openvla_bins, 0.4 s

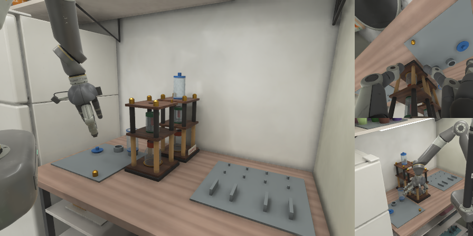R -325 40 766, 15 94 31, -38 -24 89, 48, tips 0 -37 175, 30 124 157, 0 34 178, -30 124 158. Base. Camera 417, 2 -98 -21

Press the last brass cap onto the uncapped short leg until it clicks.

120 198 139 136 168 120 80 128 128 128 128 128 128 128 128 128 128 128 128 128 128 128
